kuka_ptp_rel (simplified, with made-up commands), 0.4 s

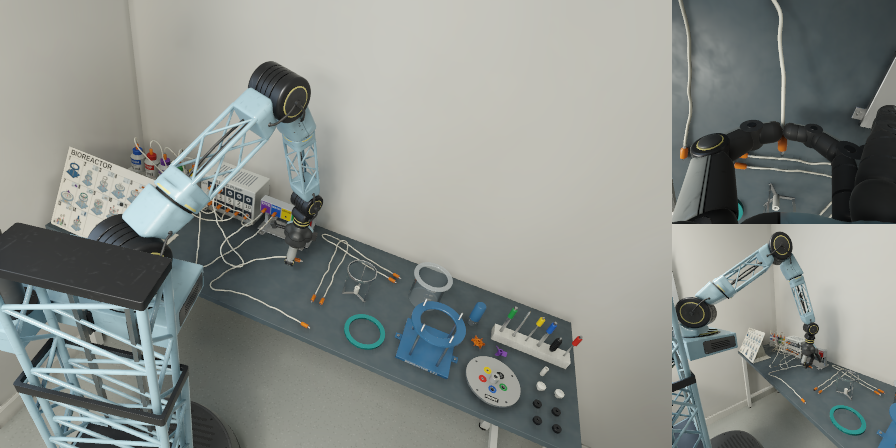R joints 33 50 3 111 5 21 -34, 579 -291 883, 1 7 -100, 100 -4 1, 0, tips 0 -14 158, 30 120 161, 0 9 160, -30 118 162. Torso joints 649. Base. Camera -588 -432 2015, 78 1 -62, 15 -97 17

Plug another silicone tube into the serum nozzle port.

PTP_REL {A1 7.12, A2 0.02, A3 10.61, A4 -8.78, A5 -4.28, A6 19.13, A7 -17.05}
